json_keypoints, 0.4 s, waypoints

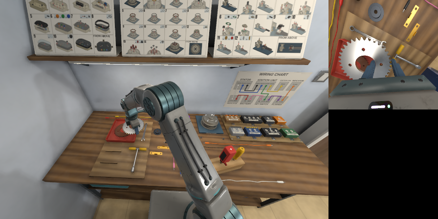R 501 364 142, -1 -1 -100, -85 -53 1, 46. Base. Head 2 41. Camera 8 155 761, 75 3 -66, 4 -100 0
{"arm": {"points": [501.4, 365.1, 261.6, 528.9, 381.7, 141.3, 472.6, 346.7, 141.9]}, "base": [0.0, 0.0, 0.000], "head": [0.040, 0.719]}

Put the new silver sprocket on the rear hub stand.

{"arm": {"points": [588.2, 244.8, 287.2, 616.6, 249.3, 167.3, 561.2, 239.3, 167.0]}}
